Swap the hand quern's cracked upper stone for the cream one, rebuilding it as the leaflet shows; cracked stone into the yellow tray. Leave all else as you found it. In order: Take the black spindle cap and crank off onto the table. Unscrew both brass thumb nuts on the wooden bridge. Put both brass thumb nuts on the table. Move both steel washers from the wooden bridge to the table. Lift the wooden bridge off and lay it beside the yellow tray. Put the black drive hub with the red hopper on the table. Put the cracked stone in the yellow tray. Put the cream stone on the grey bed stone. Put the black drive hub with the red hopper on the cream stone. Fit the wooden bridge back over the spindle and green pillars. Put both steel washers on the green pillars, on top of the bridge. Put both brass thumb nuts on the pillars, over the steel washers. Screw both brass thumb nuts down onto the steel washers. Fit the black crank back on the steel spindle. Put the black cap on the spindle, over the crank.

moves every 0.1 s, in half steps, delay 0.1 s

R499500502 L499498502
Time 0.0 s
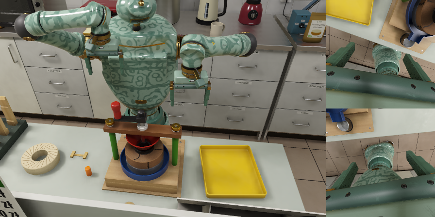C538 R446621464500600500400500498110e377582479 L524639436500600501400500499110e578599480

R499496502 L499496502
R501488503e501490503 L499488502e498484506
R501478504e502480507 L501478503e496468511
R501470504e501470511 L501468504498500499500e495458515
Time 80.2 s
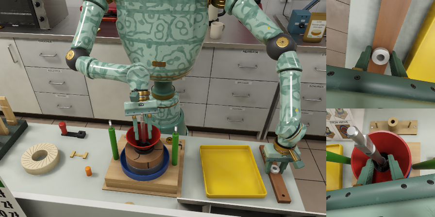C538 R485653405509579439401500486033e417613476 L606695404502600500400502504040e603592458

R503508494
hold
hold
R500500500502500500467
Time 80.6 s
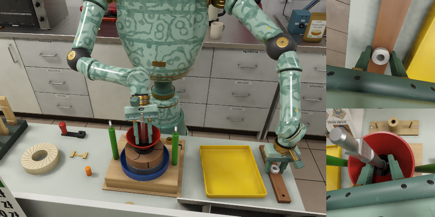C538 R485655404509579439401500486033e418613475 L606695404501600500400501504040e603592458

hold
hold
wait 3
R502490498 L498502500500500502518
R502476498 L498498500
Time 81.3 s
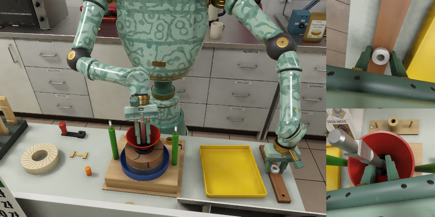C538 R485655404509579440401500486022e418613475 L606695404501600500400501504040e603592458

R502458498
R500448500 L498496500
R500440502 L498480502
R500432500e496482482 L496460502e526460501
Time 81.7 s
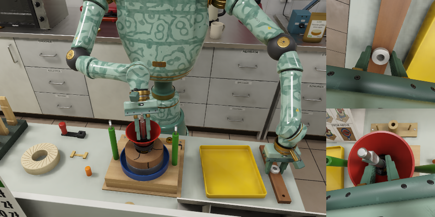C538 R485647403509579440401500485022e417611474 L606695404501600500400501504058e604591458

R500428500e498478480 L488438503498502500500
R500430500e500478482 L473424507498504500500
R502432502e504480481 L441432515494508501500
R500432502e504478481 L412452523490514501489
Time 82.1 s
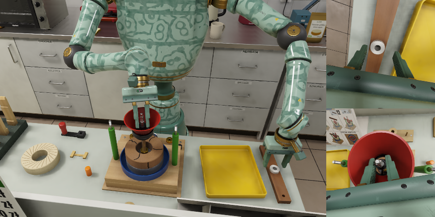C538 R485634403509579440401500485022e417607471 L603683405501600499400501506058e611581460

R500432500e504478481 L394464525488516501500
R500432500e506476481 L392468525488516501500
R500434502e506474479 L392470525490516503500
R498432502498502500500e504472479 L392470525490518503500
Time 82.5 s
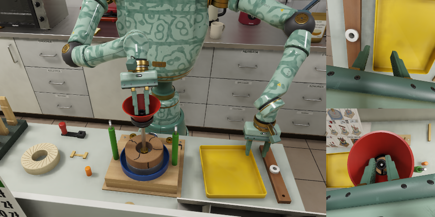C538 R485619403509579440401500485022e419601465 L580674410499599489402501518047e614573460

R489434509e494472485 L390470525488518503500
R474444519 L390470525488516503500
R446476539 L390470523488516503500
R424512555 L390474521489516505500
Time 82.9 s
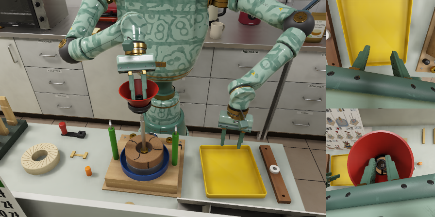C538 R482607406509579439401500486022e414597465 L557668415495598482404501530047e609573455

R415536565 L387476516491516505500
R417546562 L385478512491516505500
R422558558 L386480508489516505500
R430570555 L386482504489518505500
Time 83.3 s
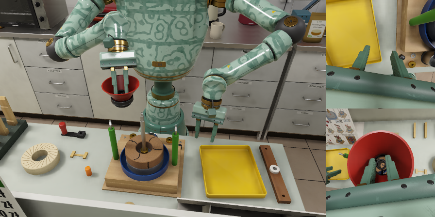C538 R464615418509579439401500486022e396603480 L533663418489596475409501541047e597575448

R439582548 L385484502489518505500
R447590543 L383484502491516507500e420510469
R452594538500498502500 L383486502491516507500e416508472
R454594536 L385484500489516507500e417510478
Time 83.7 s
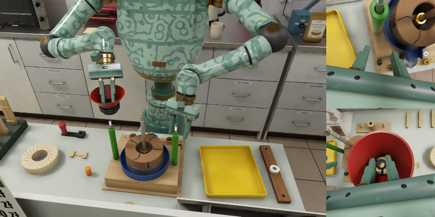C538 R452633428509579439401501486022e384607499 L508660418482594470414500552047e580578441

R456594536 L387484502489516507500e418512486
R456594536 L391484501491516507500e420510491
R456596536 L414488502493512507500e437508496
R458596535 L440492501495508505500
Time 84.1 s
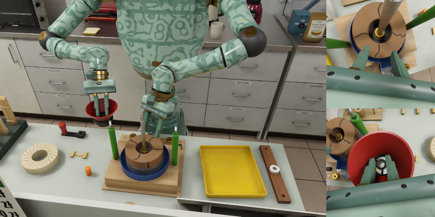C538 R442654434509579439401500486022e378606513 L484657417474590466421500561047e564580439

R463592531 L470494500
R469588526 L492498501498502502500
R478582519
R489572511 L502500502
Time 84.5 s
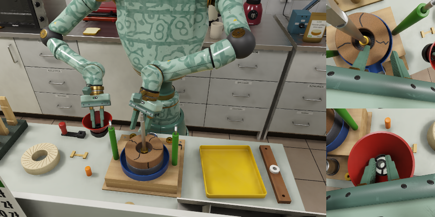C538 R435674440509579439401500486022e378608520 L478656417472589464423500563047e561580439

R497550506502500500500
R498530502
R500520502
R502514502
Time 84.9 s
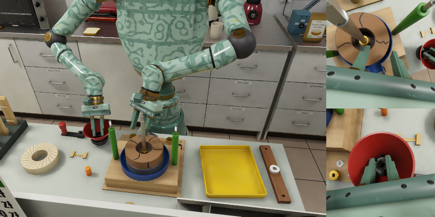C538 R434684441509579440401500486022e381611520 L478656417471589464423500563047e561580439

R500506502
hold
hold
R500500500500500500511
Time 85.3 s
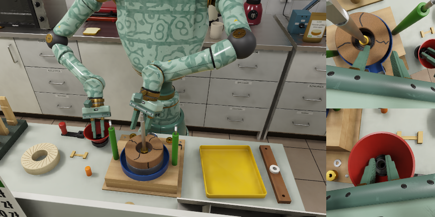C538 R434686441509579439401501486022e381612521 L479656417471589464423500563047e561580439

L500498500
hold
R500496502
R499486510
